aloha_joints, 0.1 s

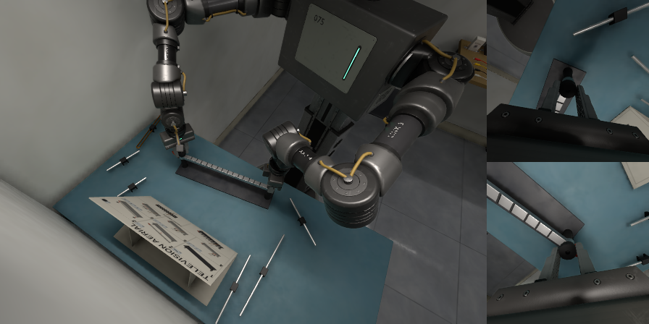R joints 90 22 -125 86 -55 2 -106, 546 -221 108, 0 0 -100, 99 -15 0, 30. L joints 80 12 -113 118 -72 -20 144, 363 105 107, 0 0 -100, 77 64 0, 30. Torso joints 859. Base. Camera 745 313 861, -40 -39 -83, -77 63 8
[1.398, 0.216, -1.977, 2.053, -1.251, -0.354, 2.506, 0.27, 1.564, 0.379, -2.175, 1.499, -0.968, 0.033, -1.855, 0.27, 0.859, 0.000, 0.000, 0.000]

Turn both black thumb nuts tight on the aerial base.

[1.426, 0.205, -2.018, 2.057, -1.206, -0.345, 1.988, 0.00, 1.519, 0.401, -2.078, 1.483, -1.045, -0.003, -1.414, 0.00, 0.859, 0.000, 0.000, 0.000]
